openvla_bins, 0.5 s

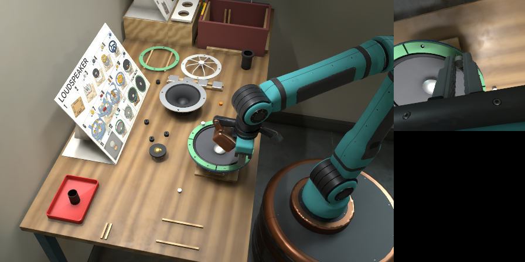R 134 85 1155, -3 68 73, -18 71 -68, 12. Base. Camera 1848, 3 -68 -73

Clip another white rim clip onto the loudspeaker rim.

128 132 134 128 128 128 0 128 128 128
